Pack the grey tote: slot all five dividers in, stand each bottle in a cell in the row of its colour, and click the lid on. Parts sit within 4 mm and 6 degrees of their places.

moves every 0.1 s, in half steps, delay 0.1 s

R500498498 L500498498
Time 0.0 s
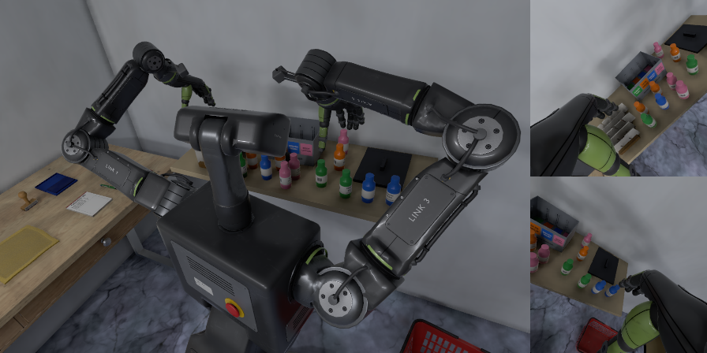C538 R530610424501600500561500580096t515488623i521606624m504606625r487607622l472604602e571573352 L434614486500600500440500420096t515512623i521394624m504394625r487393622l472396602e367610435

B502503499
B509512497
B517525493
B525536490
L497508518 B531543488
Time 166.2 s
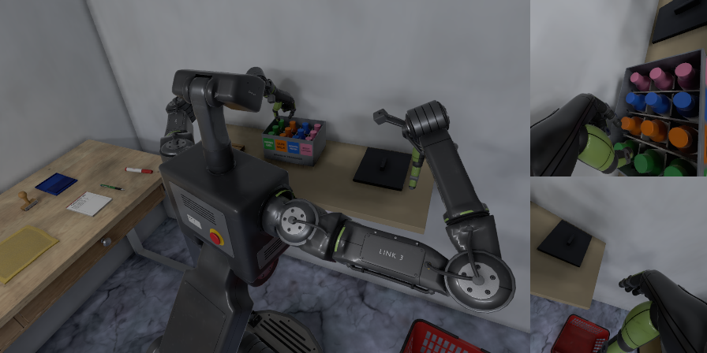C538 R582635413500600500566500575096t515488623i521606624m504606625r487607622l472604602e571624327 L501664553496599510407500464021t515478624i516428625m506456574r490460566l479461559e408633522

L505516483485500494500
hold
L498498500500500500500
hold
L498500500
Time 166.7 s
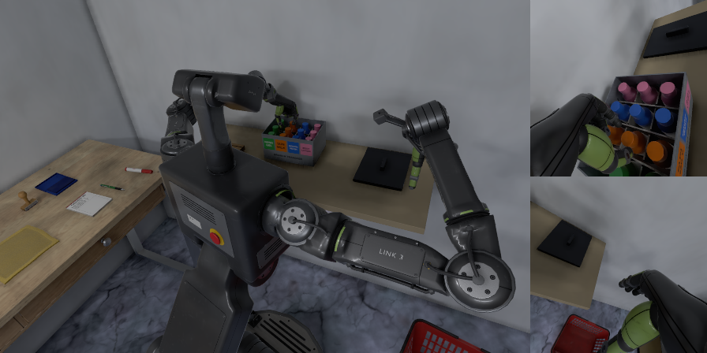C538 R582635413500600500566500575096t515488623i521606624m504606625r487607622l472604602e571624327 L502667549500600500407500464021t515478624i515428625m506456574r490460566l479461559e408635522

L498510500
L498520500
L498524498e496502499
L498522498
hold
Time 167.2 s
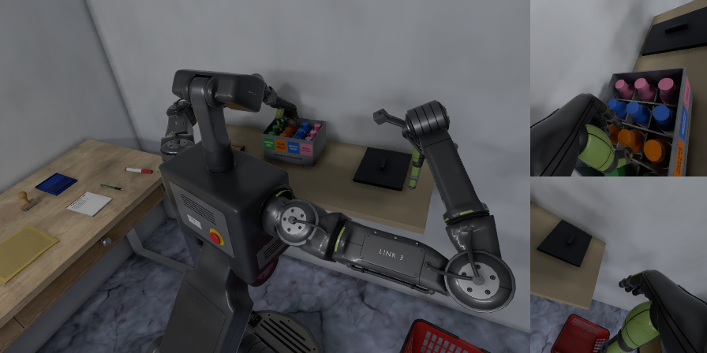C538 R582636413500600500566500575096t515488623i521606624m504606625r487607622l472604602e571624327 L502671550500600500407500464021t515478624i515428625m506456574r490460566l479461559e408636522

L498502500
hold
Lt500494500i500504500
hold
hold
Lt500496500i500504500
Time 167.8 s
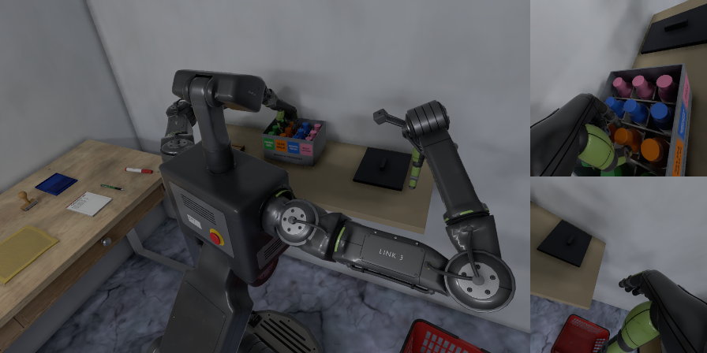C538 R582635413500600500566500575096t515488623i521606624m504606625r487607622l472604602e571624328 L503673550500600500407500464015t515474624i516431625m506456574r490460566l479461559e408636522

Lt499496500i499504500
Lt500496500
Lt500498499i500502499
Lt501492498i501509498m500500498r500500498l500500499
Lt501486495i502515495m500500497r500500497l500500497
Lt502484495i503516495m500500497l501500497
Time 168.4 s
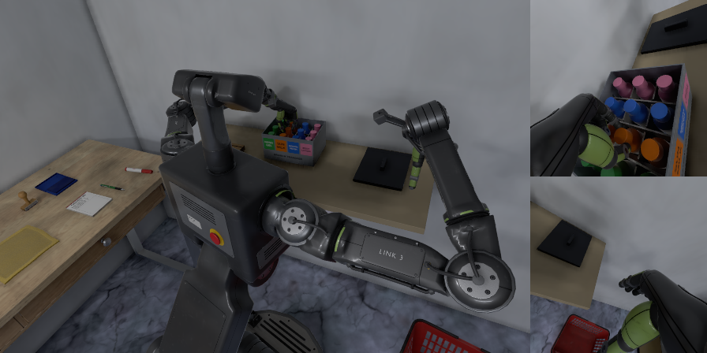C538 R582635413500600500566500575096t515488623i521606624m504606625r487607622l472604602e571624328 L503673550500600500407500464010t515471624i515434625m506456573r490460565l479461559e408636522

L498496498t502483495i503516495m500500497r500500497
L498492498m500500497r500500497l501499498
L498474500m500500497l500500498
L499448504m500500497r500500497l500500498
L499426504502500500500m500500497l500500498
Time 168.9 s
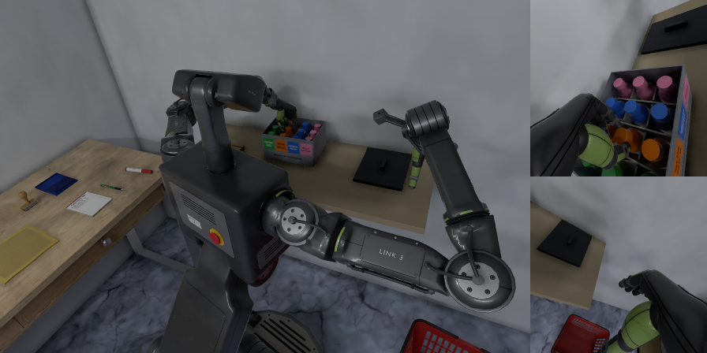C538 R582636413500600500566500575096t515488623i521606624m504606625r487607622l472604602e571624328 L502671550500600500407500464009t515470624i516435625m506456569r490460561l479460555e408635522

L498416502m500500497r500499497l500499498
L498412500
L498416500m500500497l500499498
L498422498
L498436498m500499498r500499499l500499499e516470501
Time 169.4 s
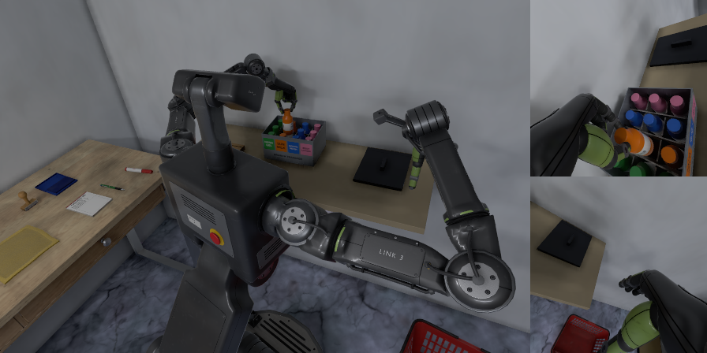C538 R582635413500600500566500575096t515488623i521606624m504606625r487607622l472604602e571624327 L503650550500600501407500464009t515470624i516435625m506456565r490459557l479459552e412628523

L498458498e510476500
L498482500
Lr499499499
hold
hold
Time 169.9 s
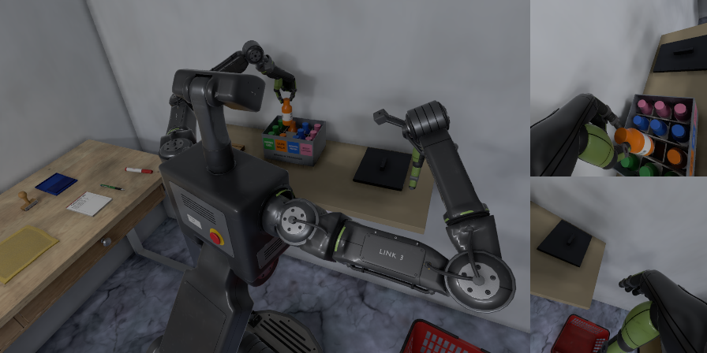C538 R582636413500600500566500575096t515488623i521606624m504606625r487607622l472604602e571624327 L503641550500600500407500464010t515470624i516435625m506455563r490458556l478458551e414624523

L496506497498500500500
L496518497496500499500
L496536499
L498554500
L498570500
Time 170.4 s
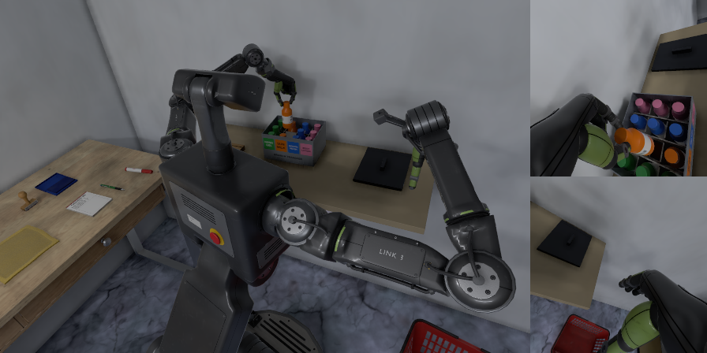C538 R582635413500600500566500575096t515488623i521606624m504606625r487607622l472604602e571624327 L502647550500600499407499464010t515470624i516435625m506455563r490458556l478458551e412627523

L498578498
L498578498
L498574498
L498556498
L498534500e494506499
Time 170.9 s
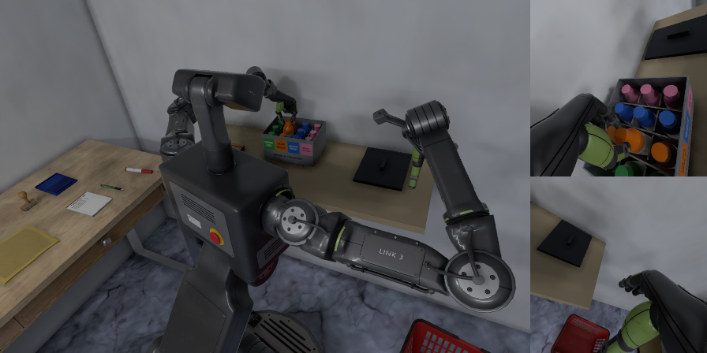C538 R582635413500600500566500575096t515488623i521606624m504606625r487607622l472604602e571624327 L502666550500600499407499464010t515470624i516435625m506455563r490458556l478458551e409634522

L498514500500500498500
hold
L498496498
hold
hold
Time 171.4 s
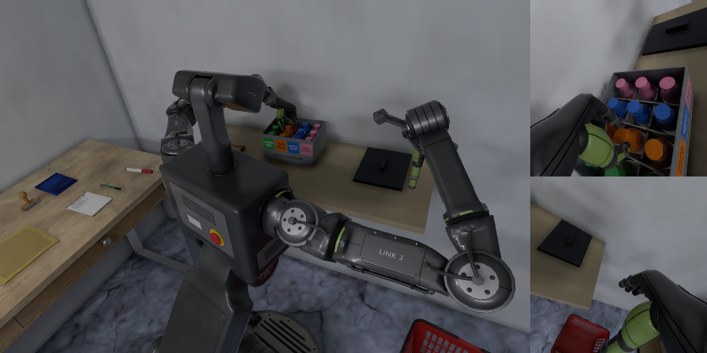C538 R582635413500600500566500575096t515488623i521606624m504606625r487607622l472604602e571624328 L502671550500600499407500464010t515470624i516435625m506455563r490458556l478458551e408635522

L498504498
L498510498t502487497i501512497r500499500
Lt500496499i500504499
L498500500t500501500i500499500r500501500
Lt500503500i501498500r500501500
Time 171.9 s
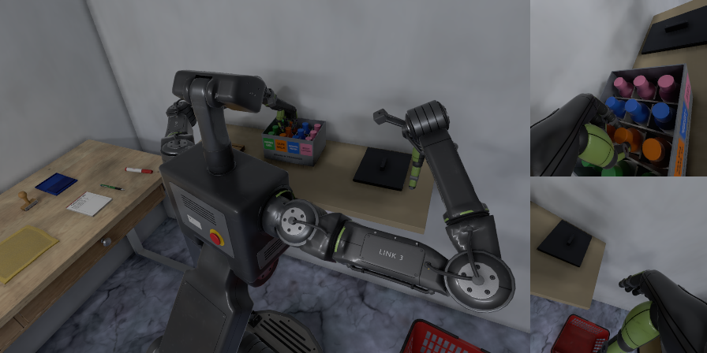C538 R582635413500600500566500575096t515488623i521606624m504606625r487607622l472604602e571624328 L502673550500600499407500464011t515470624i515434625m506455563r490457556l478458551e408636522

hold
hold
L498496498
L498478498t500502500i499500500m500501505r500500503l500501501
L498456498i499499500m500501506r500501504l501502505
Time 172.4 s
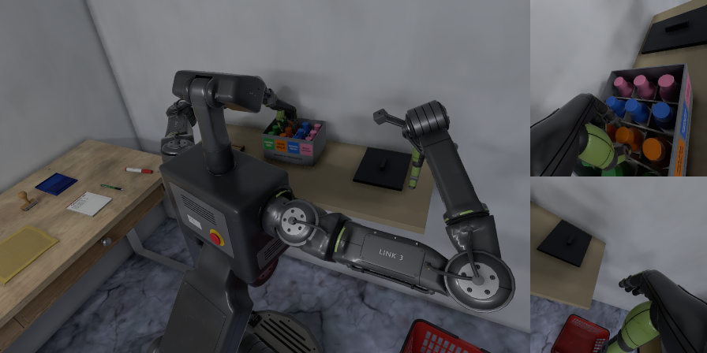C538 R582636413500600500566500575096t515488623i521606624m504606625r487607622l472604602e571624328 L502673550500600499407500464014t515473624i516433625m506455563r490458556l478458551e408636522

L498450500m500500506
L498456500m500500506r500501506l500501503
L498472500m500500505l500500502
Lm500501504r500500504l500500502
Lm500500502r500500502
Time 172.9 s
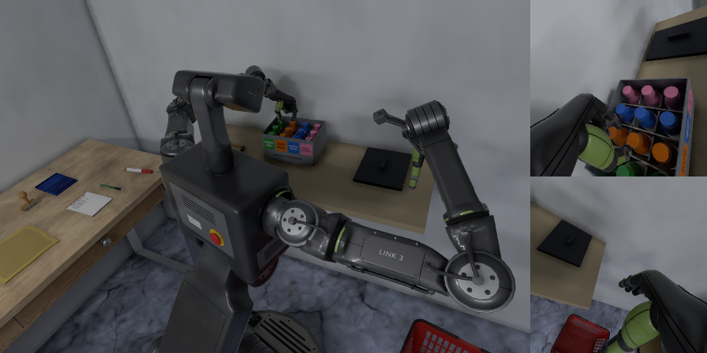C538 R582635413500600500566500575096t515488623i521606624m504606625r487607622l472604602e571624328 L502663550500600499407500464016t515475624i515431625m506457572r490460564l478461557e409633523

Lr500500502l500500502
B500500499
Lm500500501 B500500493
Ll501500501 B500500481
B500500468
B500500455
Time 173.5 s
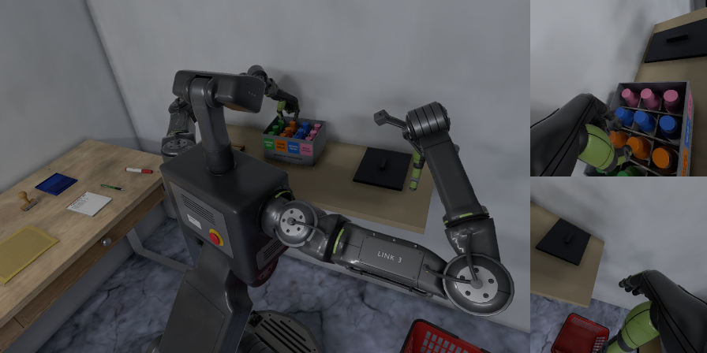C538 R582635410500600500568500574096t515488623i521606624m504606625r487607622l472604602e570624325 L506663549500600499406500466016t515475624i515431625m507457574r490460566l478461559e412633524

B500500444
B500500436
B500500430
B500500427
B500500424
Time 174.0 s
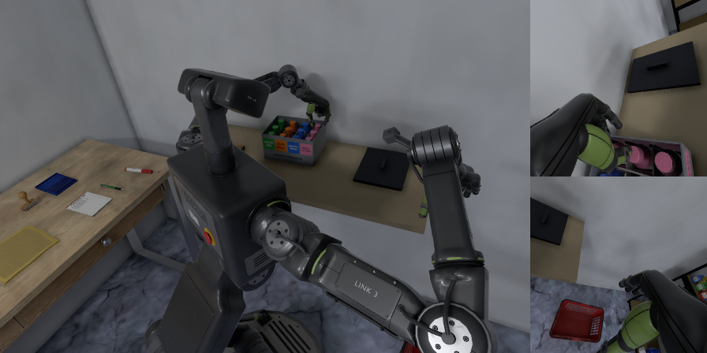C538 R581636380500600500583500555096t515488623i521606624m504606625r487607622l472604602e545624298 L540663533500600499401500490016t515475624i515431625m507457574r490460566l479461559e447633532

B500500427
B500500429
B500500437
B500500446
B500500456
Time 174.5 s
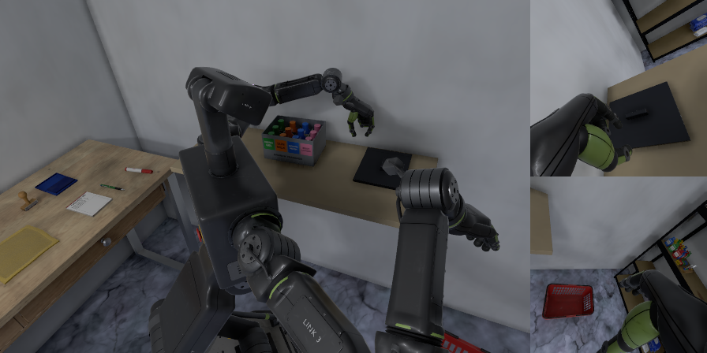C538 R572636351500600500594500534096t515488623i521606624m504606625r487607622l472604602e522624282 L569663510500600499401500514016t515475624i515431625m507457574r490460566l479461559e474633531

B500500468
B500500482
hold
hold
hold
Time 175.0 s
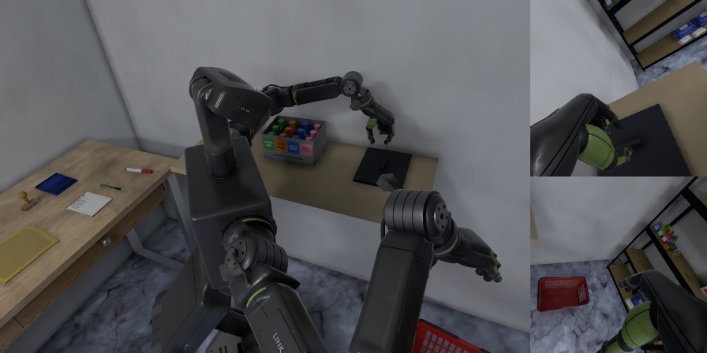C538 R566636340500600500597500524096t515488623i521606624m504606625r487607622l472604602e509624276 L580663498500600499403500524016t515475624i515431625m507457574r490460566l479461559e488633529

hold
hold
Lt500501500i500499500
Lt500507501i500491502m499499507
Lt499519502i502481502m498494527
Lt500530500i506471500m497462547
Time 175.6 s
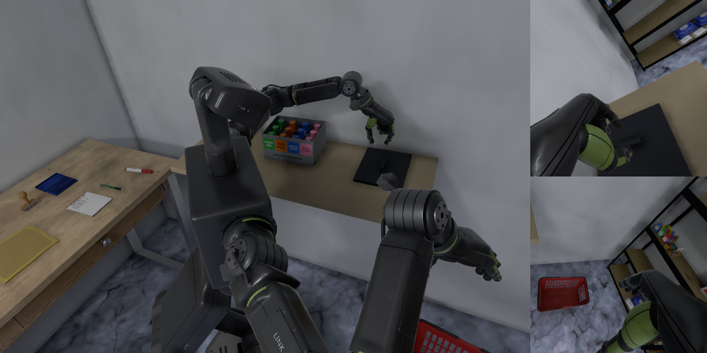C538 R566636340500600500597500524096t515488623i521606624m504606625r487607622l472604602e509624276 L580663498500600499403500524022t515478625i515426627m506457578r490460566l479461559e487633529

Lt500530498i506475498m497440542
Li506483497m500451522
Li504492498m504469504
Lt500503499i502496499m503488499
hold
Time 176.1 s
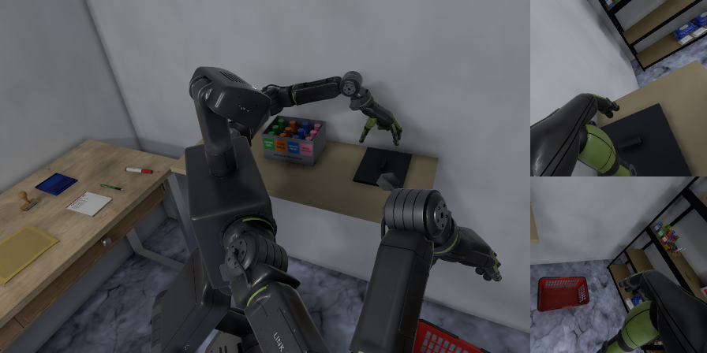C538 R566635340500600500597500524096t515488623i521606624m504606625r487607622l472604602e509624276 L580663498500600499403500524096t515511623i524395624m505398626r490460566l479461559e487633529

hold
L505508507500504500500t500486501i500509501m501510500
L514520514500510500500t500484501i500512501m501512500
L523534522500516500500t500486501i500513501m500512500
L528544527502518498500t500488500i500511500m500512500
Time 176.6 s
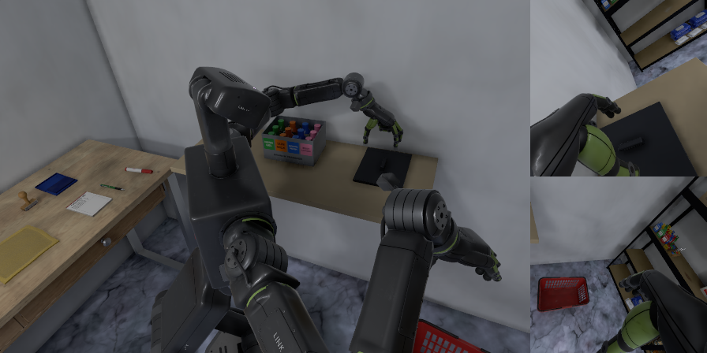C538 R566635340500600500597500524096t515488623i521606624m504606625r487607622l472604602e509624276 L582666500499600499404500529080t515499624i524405625m507404625r490460566l479461559e488634528

L526552526502518498500t500486500i500512500m500512500
L522556524502516498500t500487500i500510500m500512500
L518558517500512498500t500489500i500511500m500512500
L512554512500508498500t500491500i500512500m500512500
L507542507500506500500t500497500i500508500m500508500
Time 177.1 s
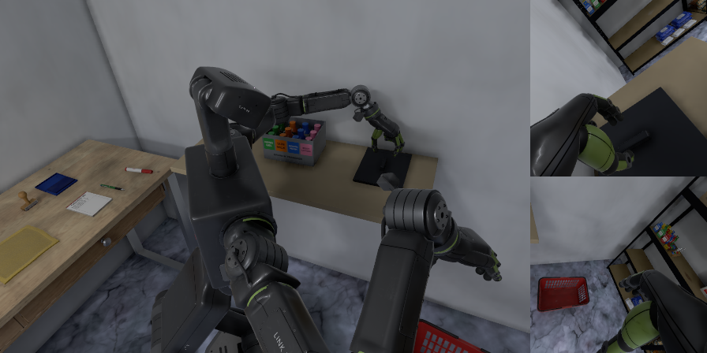C538 R567636340500600500597500524096t515488623i521606624m504606625r487607622l472604602e509624276 L589683507500600500410500543041t515480625i524424626m506424625r490460566l479461559e494642525

L501528504t500497499i500502499m500502499r500500499
L498516500t500498500i500504500m500504500r500500499
L498504500t500497499i500504499m500502499
Lt501491498i500507499m500505499r500500498l500500498
Lt500499500i500501500m500501500r500500501l500501500
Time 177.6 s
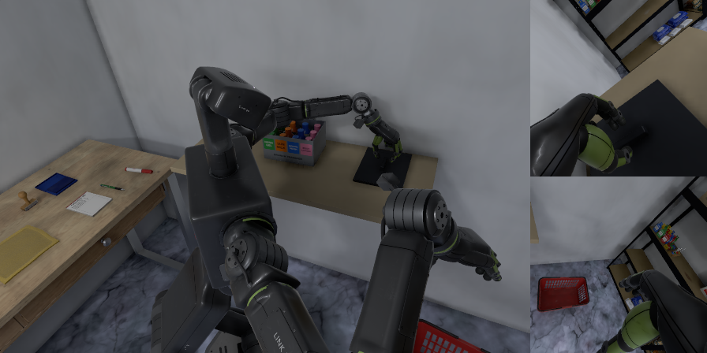C538 R566635340500600500597500524096t515488623i521606624m504606625r487607622l472604602e509624276 L589687507500600500410500544031t515476624i524430625m506429625r490460566l479461559e494644524

L498500500m500501501r500500501l500500501
L498512500t500497500i500502500m500502500r500499500l501500500
L498526500t500498500i500504500m500504500r500499500l500500501
L498530500t500500501i500501500m500502500
L500526500500500498500t500495499i500502499m500503499r500500499l500500499e502508498
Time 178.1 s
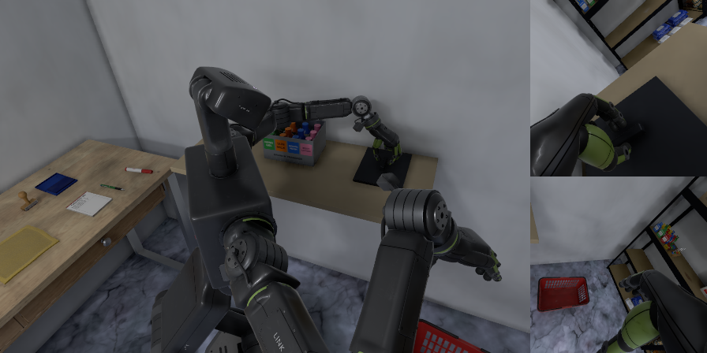C538 R566636340500600500597500524096t515488623i521606624m504606625r487607622l472604602e509624276 L589692507500600500410499544023t515472624i524434625m506433625r490459566l479461560e494646524

L500516500t500498500i500504500m500504500r500501500l501500500
L498504502t500496500i500503500
Li500502501m500503501l500500501
Lt500498501i500503501m500504501
Lt500497500i500504500m500504500
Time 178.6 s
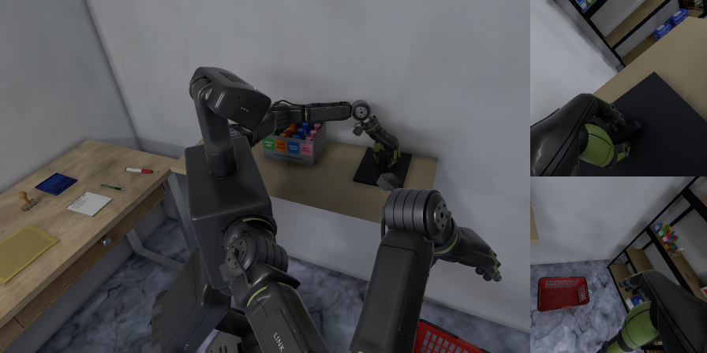C538 R566635340500600500597500524096t515488623i521606624m504606625r487607622l472604602e509624276 L590694507500600500410500544016t515468624i524437626m506438625r490460566l479461560e494646524

Lt500496500i500506500m500505500
Lt500495500i500506500m500505500
Lt500499500i500501500m500501500
Lt501488496i499505497m499505497r500499499l500500498
Lt502478491i498510495m499510494r500500497l501500497
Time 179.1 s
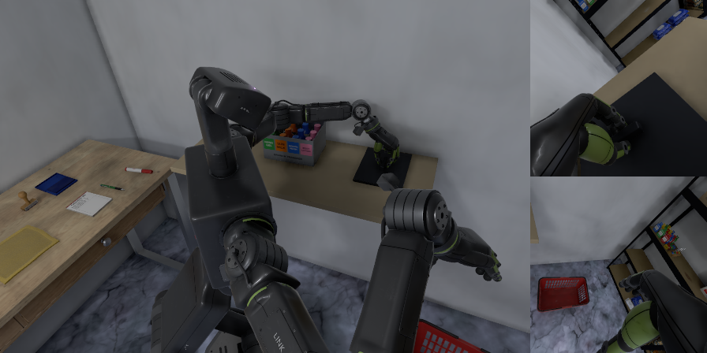C538 R567636340500600500597500524096t515488623i521606624m504606625r487607622l472604602e509624276 L590694507500600500410500544011t515468625i524441626m506441626r490460566l479461560e494646524

Lt503472487i497513494m499513493
L498494500t503473489r500500497l501499497
L498472500i497514495m499513494r500500497
L498440500i498514495l500500498
L494402501500498500500t503474489r500500497l500500498
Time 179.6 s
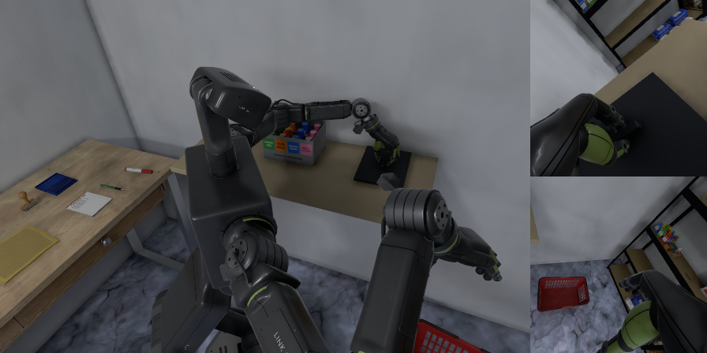C538 R567636340500600500597500524096t515488623i521606624m504606625r487607622l472604602e509624276 L590688507500600500410500544008t515465624i523441625m505442625r490460561l479460555e494644524

L481380505500494500500e492450511
L449384512500482500500r500499497l500499498e455450527
L416406521500468500500e419462540
L388442529500456500500r500499498l500499498e390476543
L373470532500450500500e375484537
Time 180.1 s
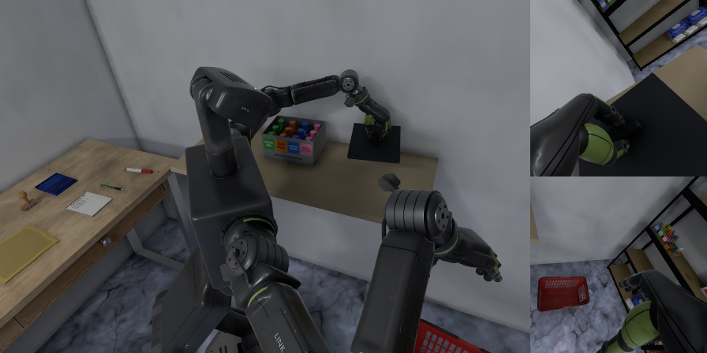C538 R566636340500600500597500524096t515488623i521606624m504606625r487607622l472604602e509624276 L573663511501600501403500523008t515465624i523442625m505442625r490459558l479459553e478633532

L369488534500448500500
L371492536498446500500t502474489r499499499l500499499
L374492541498446500500
L373492548500446500500
L376492555500446500500r500498499
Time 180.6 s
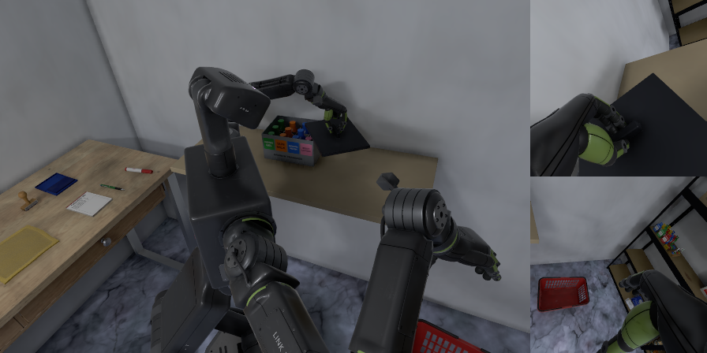C538 R566635340500600500597500524096t515488623i521606624m504606625r487607622l472604602e509624276 L539660522502600501404502473008t515465624i523442625m505442625r490458556l478458551e443631535

L381492562500446502500
L386492569500448502500
L389492575500448500500e405502460
L392492582500446500500e414500456
L393490584500446500500e426498456
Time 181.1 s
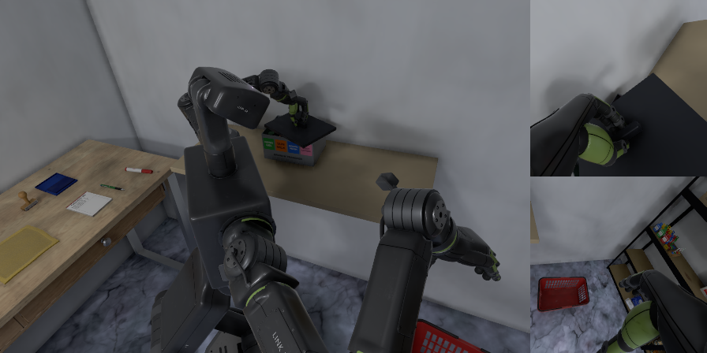C538 R566635340500600500597500524096t515488623i521606624m504606625r487607622l472604602e509624276 L508659540502600502428503431008t515465624i523442625m505442625r490457556l478458551e415630525

L398490583502448502500e436500459
L407492576502452502500
L432506556500464502500
L460516534500478500500
L483514516
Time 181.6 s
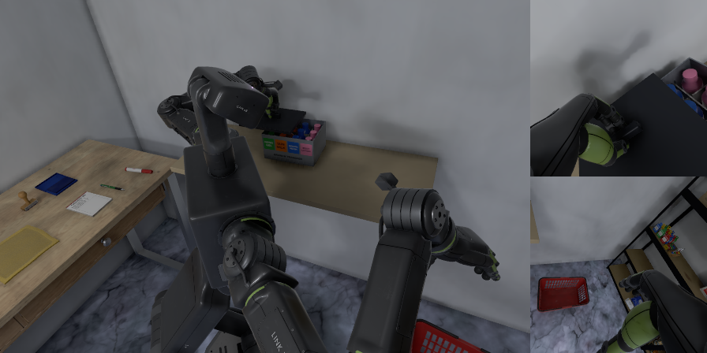C538 R566635340500600500597500524096t515488623i521606624m504606625r487607622l472604602e509624276 L486659557501600502459503409008t515465624i523442625m505442625r490457556l478458551e403629516

hold
hold
hold
hold
hold
L505498497
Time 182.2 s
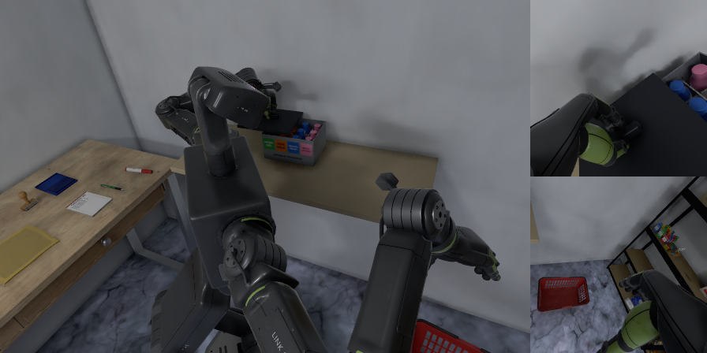C538 R566635340500600500597500524096t515488623i521606624m504606625r487607622l472604602e509624276 L485660558501600503459503409008t515465624i523442625m505442625r490457556l478458551e402629516

hold
hold
hold
L524498488
L552500476
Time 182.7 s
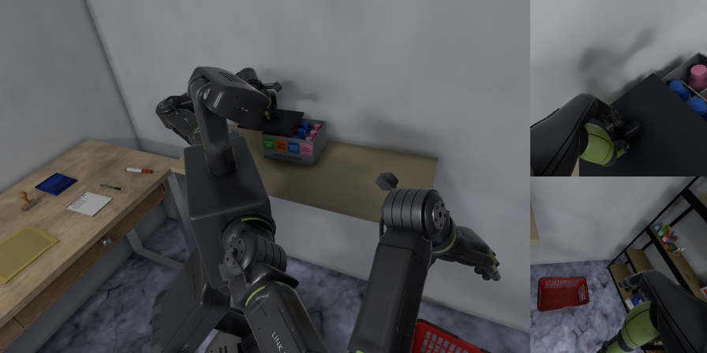C538 R566635340500600500597500524096t515488623i521606624m504606625r487607622l472604602e509624276 L486660557501600503459503409008t515465624i523442625m505442625r490457556l478458551e402629516

L581502464498502498500
L594504456
L581508460498502500500
L555510474498502500500
L527512486498500498500
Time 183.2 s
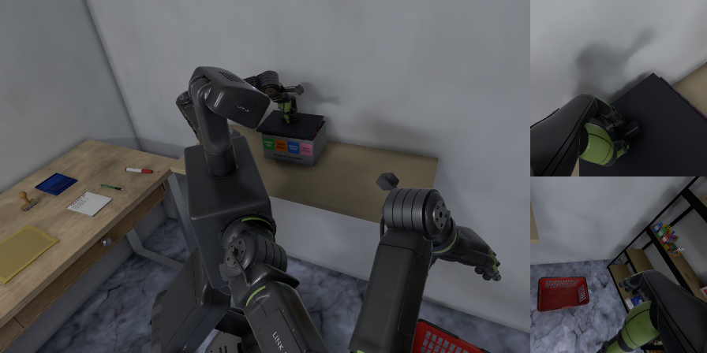C538 R566635340500600500597500524096t515488623i521606624m504606625r487607622l472604602e509624276 L507662548502600501458502409008t515465624i523442625m505442625r490457556l478458551e418628527

L507514495
L498514498
L498512500
L500506500
Lt501475489i497515494
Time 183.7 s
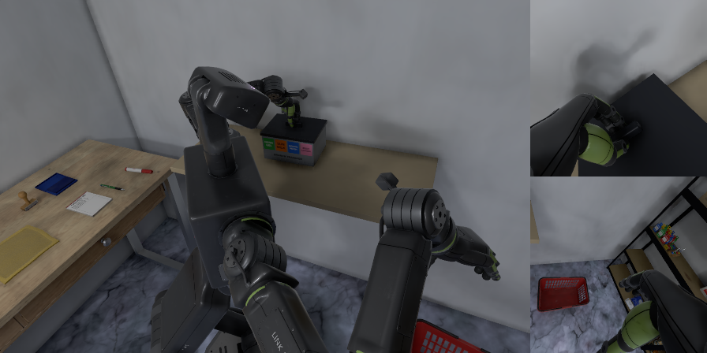C538 R566635340500600500597500524096t515488623i521606624m504606625r487607622l472604602e509624276 L509666547503600501458502409008t515465624i523442625m505442625r490457556l478458551e420628528

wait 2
L500508498
L500516498
L500524498
L500530500
L500536500t504474489i499514494e498506500
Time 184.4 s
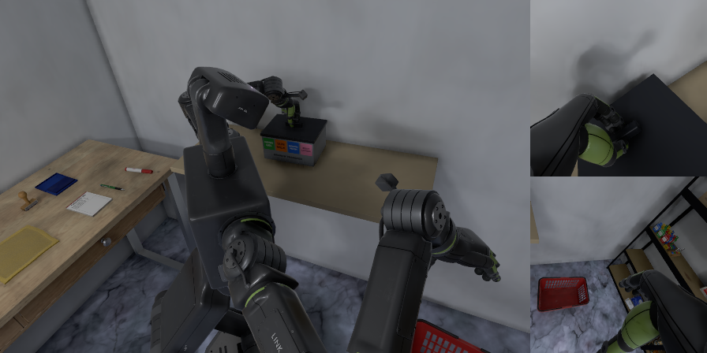C538 R566635339501600500597499524096t515488623i521606624m504606625r487607622l472604602e509624276 L509666547504600502458503409008t514465623i522441625m505442625r490457556l478458551e420628528

L500538500
L502538500
L502540500
hold
L502538500
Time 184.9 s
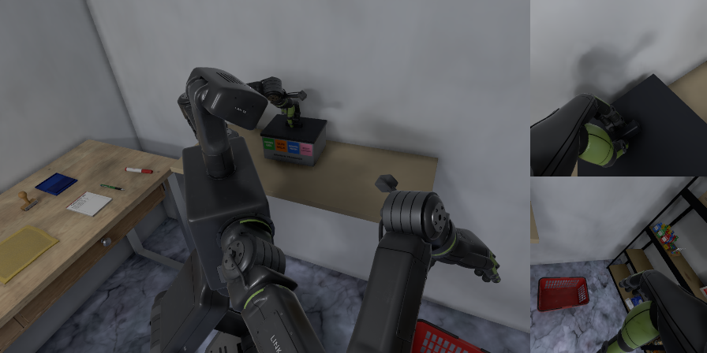C538 R566635339501600500597499524096t515488623i521606624m504606625r487607622l472604602e509624276 L509666547505600502458504409008t514464623i523441625m505441625r490457556l478458551e420629528

L502526500
L500514500
L500504498
L500496498
L500492498
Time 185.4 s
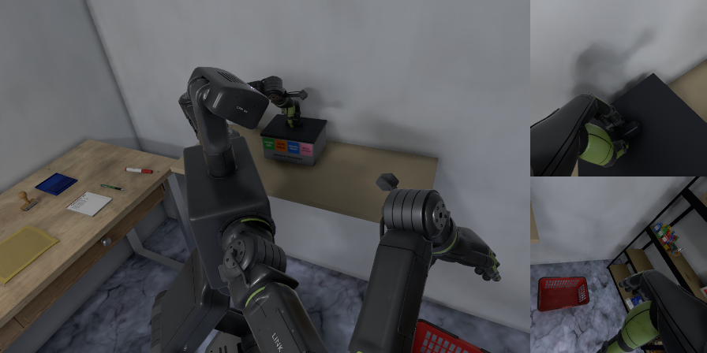C538 R566635340500600500597500524096t515488623i521606624m504606625r487607622l472604602e509624276 L509666547503600501458502409008t514465623i523441625m505442625r490457556l478458551e421629528

hold
L502492498
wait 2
L500494498
L500498498t502480492i499510496m500510495
Lt501493498i500503499m500503499
Lt500501500i500499500m500499500
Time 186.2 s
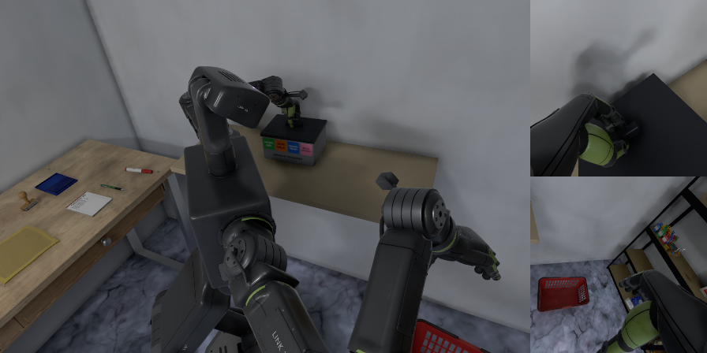C538 R566635340500600500597500524096t515488623i521606624m504606625r487607622l472604602e509624276 L509666547503600501458502409009t515465624i524442625m505442625r490457556l478458551e420629528

Lt500503500i499497500m500497500
Lt500505500i500495500m500495500
Lt500506500i500493500m501493500r500502504l501502502
L500500498i500495500m501495500r500501503l500501503
Li500498500r500502507l501502506
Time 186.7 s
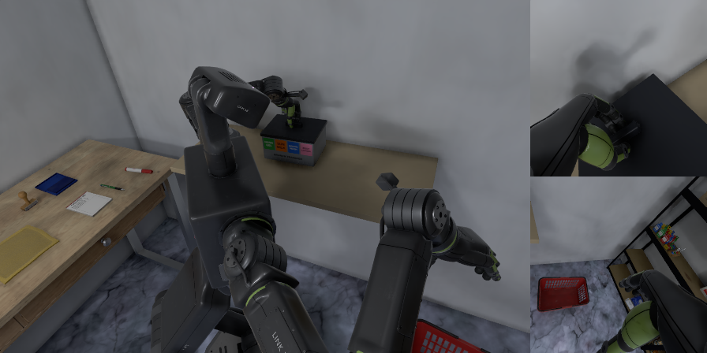C538 R566635340500600500597500524096t515488623i521606624m504606625r487607622l472604602e509624276 L509666547503600501458502409023t514472624i523434625m505434625r490458558l478460553e420629528

L500496500r500501504l500501504
L500472500
L500444500r500500502l500500502
L500416500r500500502
L500396500r500500502
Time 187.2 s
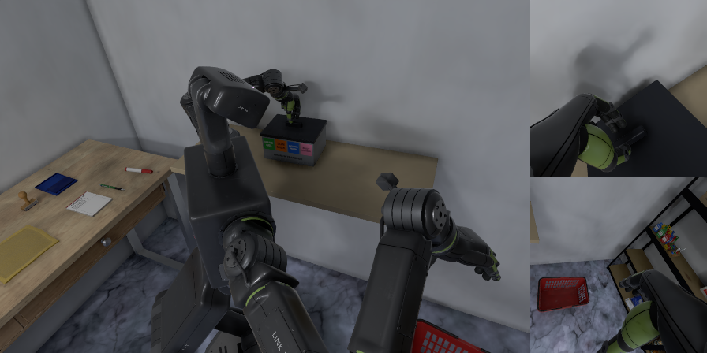C538 R566635340500600500597500524096t515488623i521606624m504606625r487607622l472604602e509624276 L509658547503600501458502409024t514473624i523434625m506434625r490459563l478461557e422629528

L500410498m501500500r500500502l501500501
L500436498
L500468500r500501501l500500501
L500488500r500501501
hold
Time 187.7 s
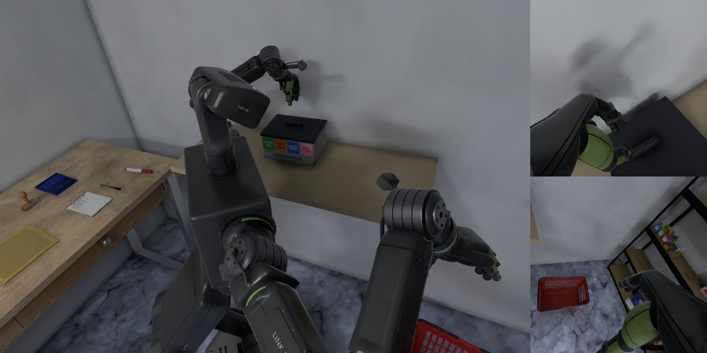C538 R566635340500600500597500524096t515488623i521606624m504606625r487607622l472604602e509624276 L509641547503600500458502409024t514473624i523434625m507434625r490460566l479461559e429629532

hold
hold
hold
L500500500
hold
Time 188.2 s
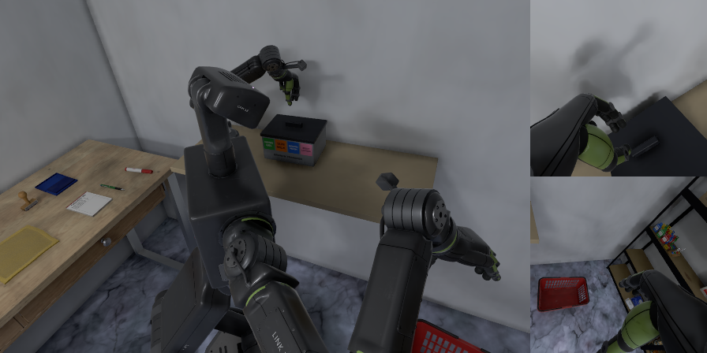C538 R566635340500600500597500524096t515488623i521606624m504606625r487607622l472604602e509624276 L509641547503600500458502409024t514473624i523434625m507434625r490460566l478461559e429629532

hold
hold
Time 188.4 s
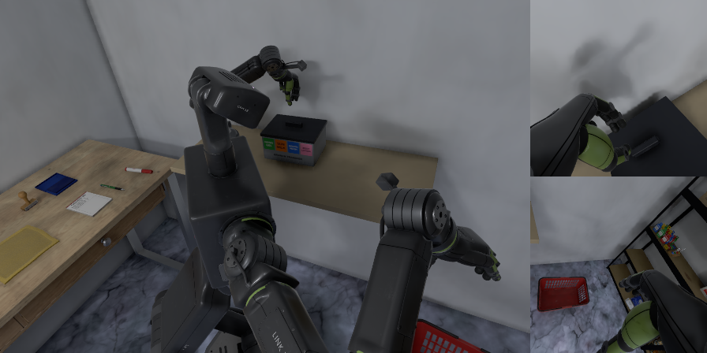C538 R566635340500600500597500524096t515488623i521606624m504606625r487607622l472604602e509624276 L509641547503600500458502409024t514473624i523434625m507434625r490460566l478461559e429629532

hold
hold
hold
hold
hold
hold
hold
L500498500
done
